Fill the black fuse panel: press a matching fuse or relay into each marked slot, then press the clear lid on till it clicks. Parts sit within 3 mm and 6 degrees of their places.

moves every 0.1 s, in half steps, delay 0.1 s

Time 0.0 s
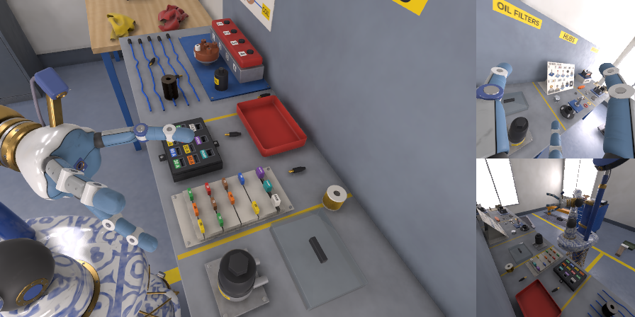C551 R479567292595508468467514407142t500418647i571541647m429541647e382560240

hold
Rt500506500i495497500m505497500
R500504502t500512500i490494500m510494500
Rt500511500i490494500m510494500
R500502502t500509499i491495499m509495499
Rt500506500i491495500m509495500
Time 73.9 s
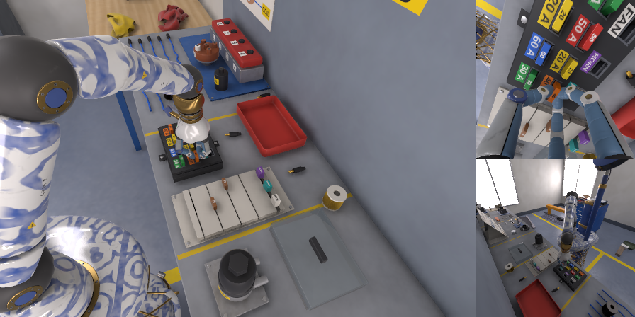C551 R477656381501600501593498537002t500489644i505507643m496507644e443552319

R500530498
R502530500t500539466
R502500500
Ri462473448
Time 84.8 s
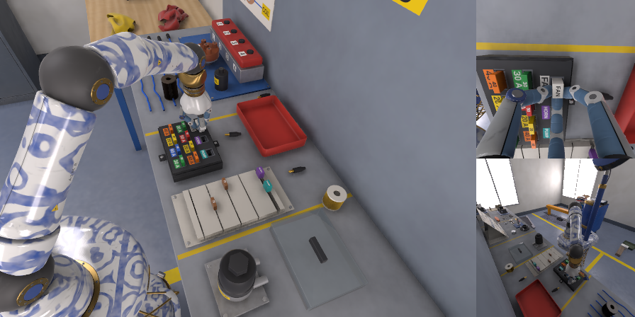C551 R475658412500600508599501488005t500489643i508513644m497505640e444565338

Rt500499500i501500500m500500501
Rt500499500m499500500
Rt500499499i501500499m499501499
Rt500499499i501501499m499501499
Rt500493500i507501500m492504502
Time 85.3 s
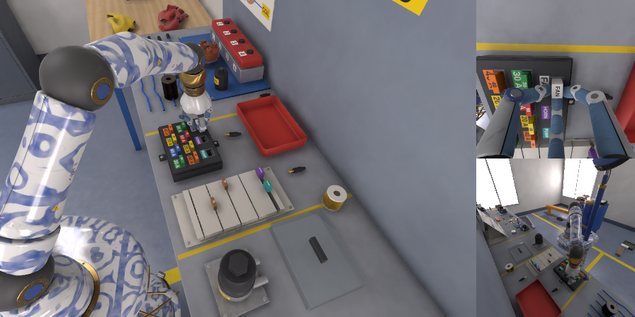C551 R476658412500600508599501488011t500486644i510514645m494506641e444565338

Rt500490502i510501502m487506505
Rt500488503i510499502m487505505
R498498500t500489504
R498488500t500490503i503498501m493503503
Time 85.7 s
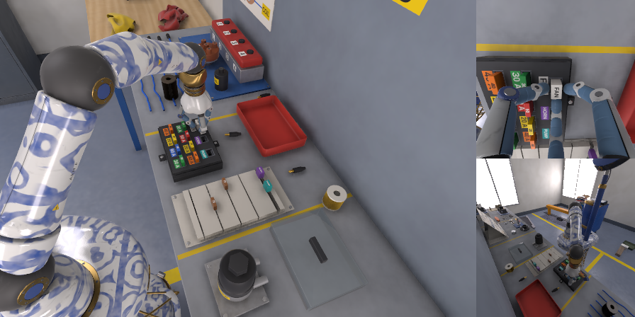C551 R476658412500600508599501487028t500477645i519513646m484510644e444565338

R502474498t500499501i497497499m499499501
R514462486t500514495i485490493m514491494
R528458470t500526488i472484482m528484482
R550472448498500500500t500501500i502501501m498501501
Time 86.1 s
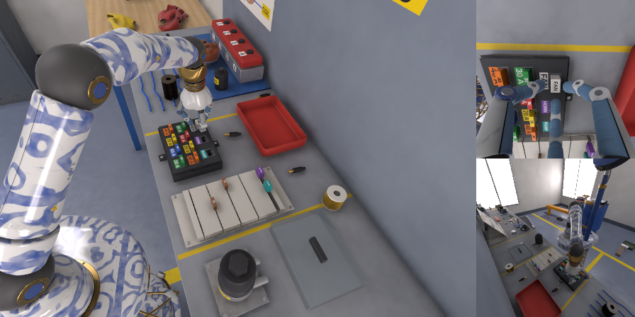C551 R477652410500600508599501488016t500480644i512507643m488507643e444562335

R568488433496500499500t500490505i514508507m486508507
R575496426496502499500
R573500423496502501500
R573500421m497502501
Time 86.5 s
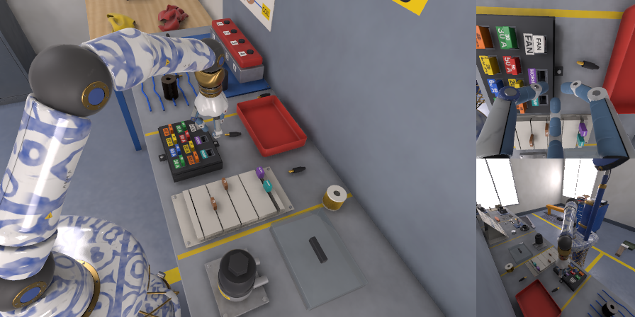C551 R492649396500600506599501487029t500476646i519511646m481511646e449559327

R575500424496500499500
R575500424496502499500
R575500426496502499500
R573500425496500499500
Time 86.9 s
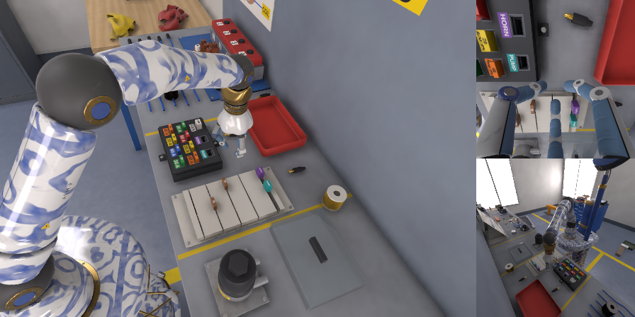C551 R508649379500600504599501486032t500476647i521512647m479512647e455559321

R573500425494500499500
R566504430
R559508440496502499500
R545512454
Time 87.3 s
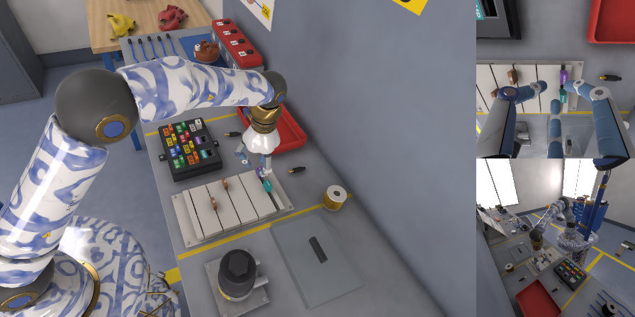C551 R523650364500600502599500486032t500476647i521512647m479512647e462562317

R530516470
R514512486
hold
hold
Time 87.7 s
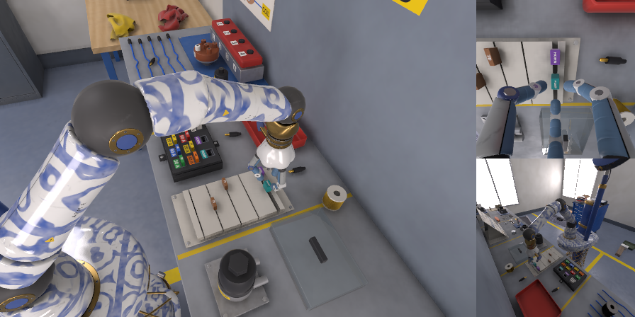C551 R529652358500600501599500485032t500476647i521512647m479512647e464563316

R498514500
R498528498498500500500
R498532498
R500526500t500503500i497499500m503499500
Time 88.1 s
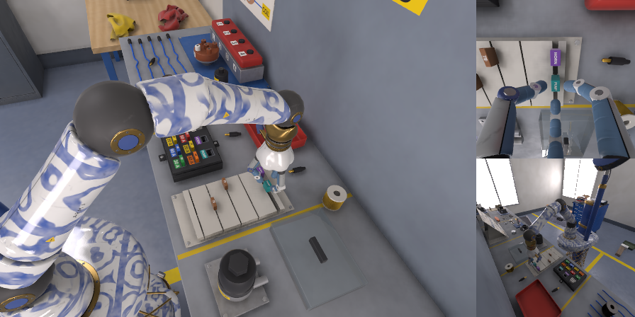C551 R529656358500600500599500485032t500476647i521512647m479512647e465564317

R500516500t500505500i496498500m505498500
R500508500t500505500i495498500m505497500
Rt500505500i496497500m505497500
Rt500505500i496497500m505497500
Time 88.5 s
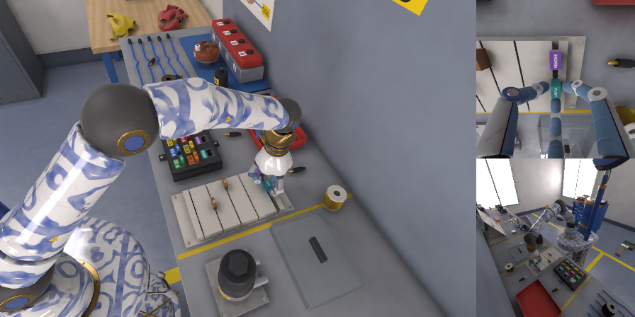C551 R529659358500600500599500485023t500481647i517510647m484510647e465565317

Rt500505500i495497500m505497500
Rt500501500i499500500m505497500
Rt500510495i488493493m512493493
Rt500527482i467481473m532481472
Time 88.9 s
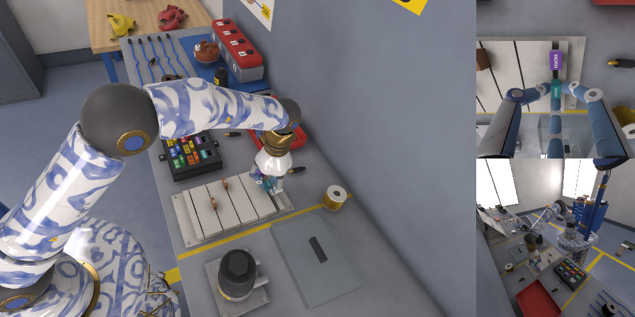C551 R529659358500600500599500485016t500483647i515509647m488507648e465565317

Rt500540467i456474449m542476449
Rt500541464i455473443m542476445
Ri460470447m536479456
Rt500526477i476476464m510492492
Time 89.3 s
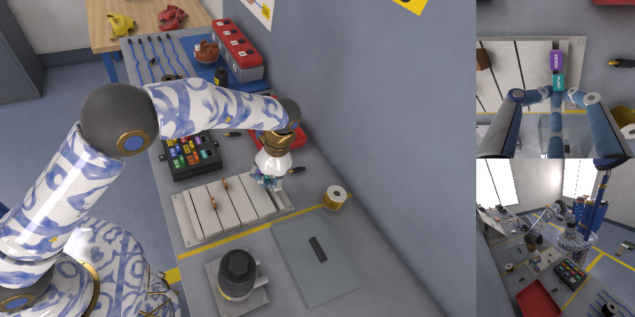C551 R529659358500600500599500485019t500504635i481500623m525487608e465565317

Rt500517486i499489504m486508534
Rt500479517i532509536m466522549
R500500500t500482517i531507531
Rt500486513i530505523m468521531
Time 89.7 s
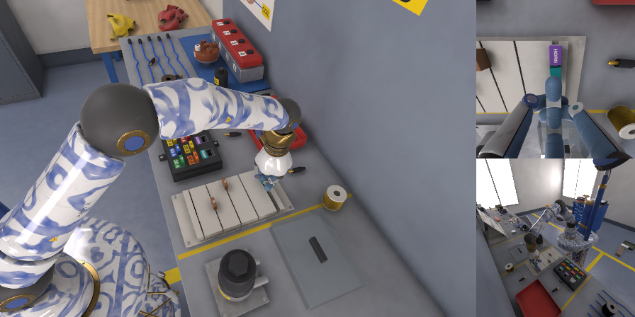C551 R529659358500600500599500485015t500503640i483501633m522485626e465565317

hold
hold
hold
hold
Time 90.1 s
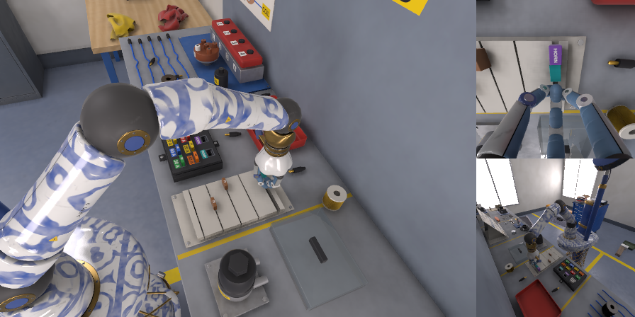C551 R529659358500600500599500485002t500494649i502507647m512495637e465565317

R500490500
R500478500t500505497i497494497m488504508
R498474502t500500498i501497498m483507509
R500476502500496500500t500491498i509502499m475512509
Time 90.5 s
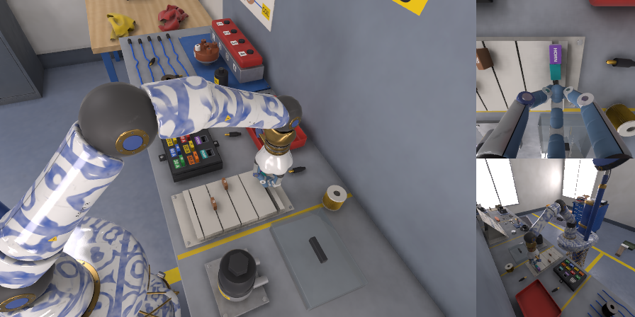C551 R529656358500600500599500485002t500493648i503507647m512496637e464564317

R499484504494484499500t500485499i515505500m470515510
R499490504488470496500t500487499m472514509
R497494506484460496500i509501500
R497494508482452498500
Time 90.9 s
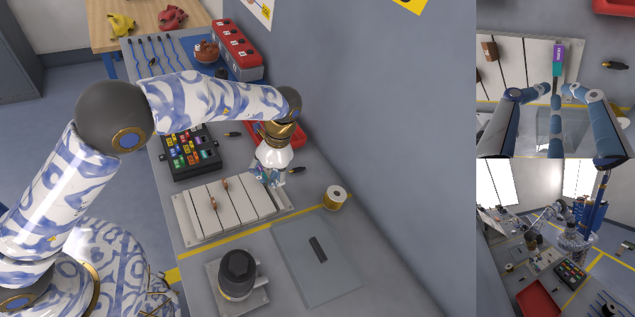C551 R528653359503600495600497501024t500479647i516512647m484509646e464564318

R497494508480446499500
R497494510476442501500
R496494512473440502500
R494496513471438504500
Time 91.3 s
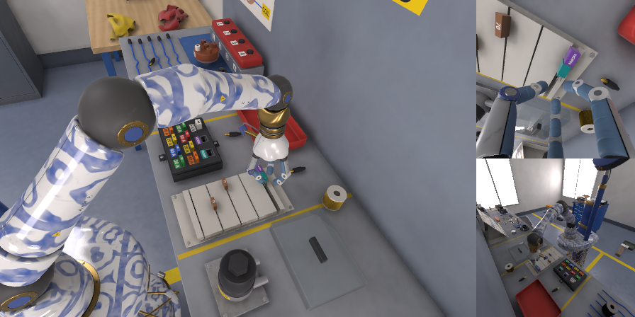C551 R528652360508598481591501542030t500477646i520511647m480511646e463566323

R494498511469436508500
R494500513466436509500
R496500514466436513500
R494500513465436517500
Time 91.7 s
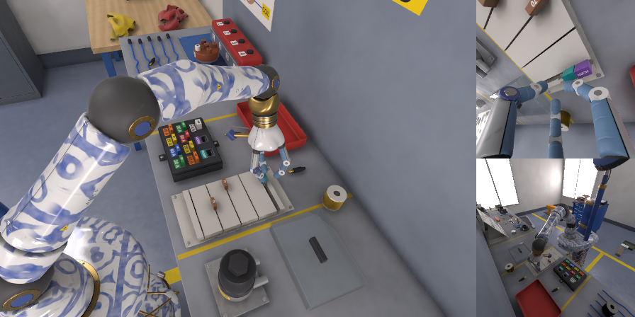C551 R527652362515593466565516574030t500477646i520511647m480511646e463569328

R494500513463440519500
R494502513463444519500
R496502514465446521500
R497500510464450523500
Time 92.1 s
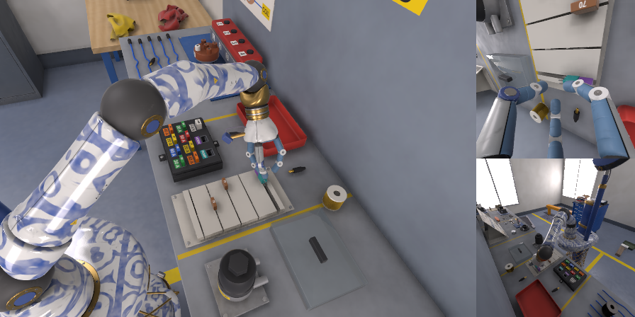C551 R526651365522583449517548586030t500477646i520511647m480511646e463577336

R495500509467456522500
R495502509469462522500
R497502508473468520500
R499502506477474517500
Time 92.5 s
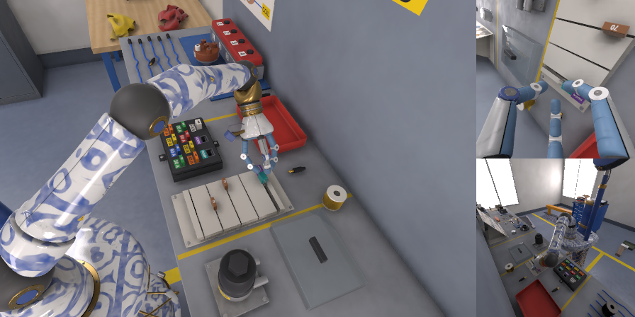C551 R525651367527574439481567572030t500477646i520511647m480511646e463584342

R497500504487484508500
hold
hold
hold
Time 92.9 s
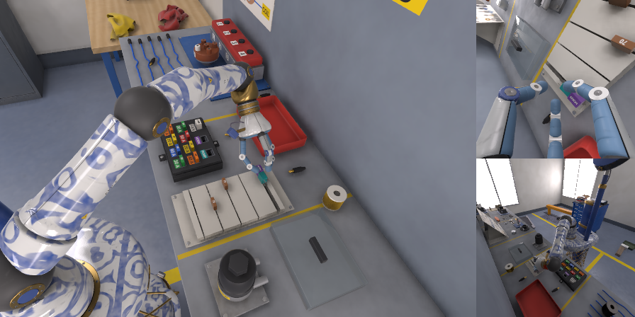C551 R525652367529571436471571564030t500477646i520511647m480511646e462585343

hold
hold
R500498498
hold
R500500498
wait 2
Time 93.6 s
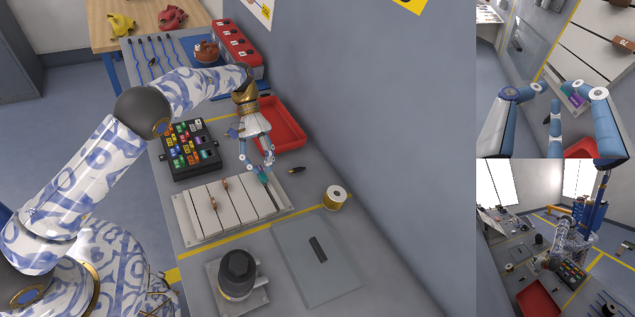C551 R525652367529571436471571564030t500477646i520511647m480511646e462585343

R500514500
R498528500
R498532500
R498526500t500502500i497499500m502499500
